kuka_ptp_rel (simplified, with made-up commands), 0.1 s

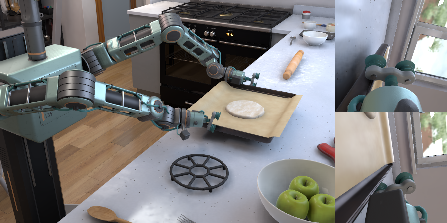R joints 110 -9 53 80 7 48 -135, 682 196 85, 86 51 -9, 4 10 99, 40. L joints 121 26 -46 81 -63 46 -116, 666 609 86, 99 7 -9, 9 -4 99, 40. Torso joints 593. Camera 1103 -817 668, -47 76 -45, 85 52 -1

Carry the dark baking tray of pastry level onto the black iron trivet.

R: PTP_REL {A1 1.10, A2 1.90, A3 -0.96, A4 2.55, A5 -1.27, A6 0.39, A7 -0.19}
L: PTP_REL {A1 0.72, A2 -1.69, A3 0.48, A4 2.66, A5 0.14, A6 1.07, A7 -0.88}
SET_torso({t1 -1.6})
